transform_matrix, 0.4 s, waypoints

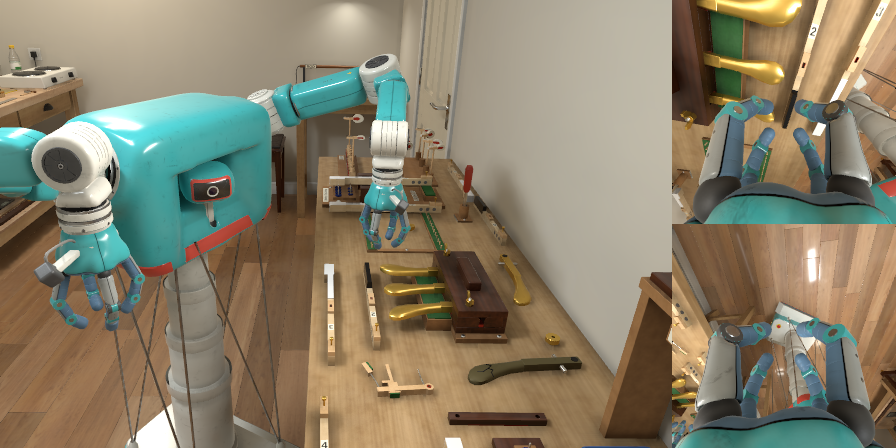R 305 -439 1069, -1 0 -100, -94 35 1, 42, tips 0 -27 123, 27 0 123, 0 28 123, -27 0 123. L 466 106 994, 1 1 -100, -2 -100 -1, 36, tips 0 25 123, 25 0 123, 0 -24 123, -25 0 123. Base. Camera 845 -792 1460, -44 80 -41, 87 49 2
right matrix: -0.350 -0.937 -0.007 0.305 -0.937 0.350 0.002 -0.439 0.001 0.007 -1.000 1.069; gripper: 0.042; thumb: 0.000 -0.027 0.123; index: 0.027 0.000 0.123; middle: 0.000 0.028 0.123; ring: -0.027 0.000 0.123
left matrix: 1.000 -0.021 0.006 0.466 -0.021 -1.000 0.007 0.106 0.006 -0.007 -1.000 0.994; gripper: 0.036; thumb: 0.000 0.025 0.123; index: 0.025 0.000 0.123; middle: 0.000 -0.024 0.123; ring: -0.025 0.000 0.123
base: 0.000 0.000 0.000

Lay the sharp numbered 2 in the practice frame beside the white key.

right matrix: -0.350 -0.937 -0.008 0.304 -0.937 0.350 0.002 -0.439 0.001 0.008 -1.000 1.069; thumb: 0.000 -0.027 0.122; index: 0.028 0.000 0.123; ring: -0.028 0.000 0.123
left matrix: 0.973 -0.233 0.006 0.494 -0.233 -0.973 0.000 0.007 0.005 -0.001 -1.000 0.979
